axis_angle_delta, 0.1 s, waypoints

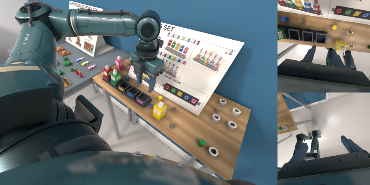R 287 -326 242, 0 0 -100, 0 -100 0, 110. L 365 266 122, 0 0 -100, -9 -100 0, 51. Base. Camera 89 54 434, 52 47 -72, 67 -75 0

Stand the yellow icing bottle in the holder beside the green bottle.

right position: 0.0 0.0 0.0; rotation: 0.17 0.91 -0.39 0.3
left position: -0.1 -3.2 -0.4; rotation: -0.26 0.43 -0.87 0.9
base: 0.0 0.0 0.0
